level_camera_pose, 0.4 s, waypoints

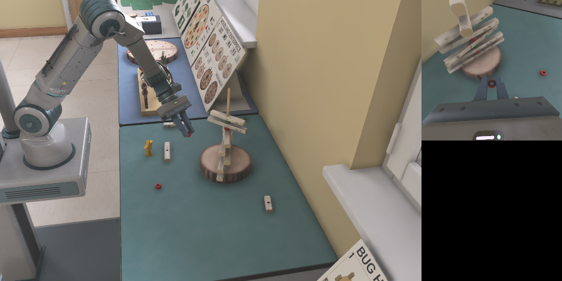R -62 801 1137, 52 70 -49, -69 0 -72, 18. Camera 910, 1 59 81, 100 -2 0
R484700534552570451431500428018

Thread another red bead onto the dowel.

R494677530556571456438499421010
